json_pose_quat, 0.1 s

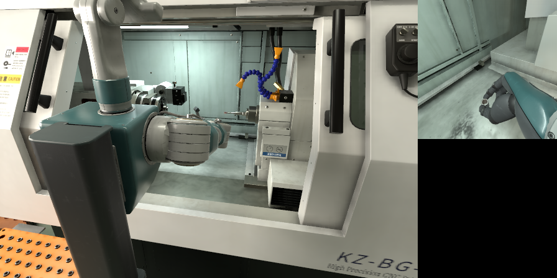R 838 -68 922, 64 30 -71, 44 -90 2, 5, tips 16 31 124, 16 59 125, 7 45 63, -10 43 56, -22 42 50. Camera -407 -310 1480, 89 18 -42, 19 -98 0
{"arm": {"position": [0.838, -0.068, 0.922], "rotation": [0.077, -0.900, -0.213, -0.372], "gripper": 0.005, "thumb": [0.016, 0.031, 0.124], "index": [0.016, 0.059, 0.125], "middle": [0.007, 0.045, 0.063], "ring": [-0.010, 0.043, 0.056], "little": [-0.022, 0.042, 0.050]}}

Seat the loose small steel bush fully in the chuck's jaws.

{"arm": {"position": [0.837, -0.068, 0.943], "gripper": 0.000, "thumb": [0.017, 0.043, 0.121], "index": [0.018, 0.049, 0.122], "little": [-0.021, 0.041, 0.051]}}
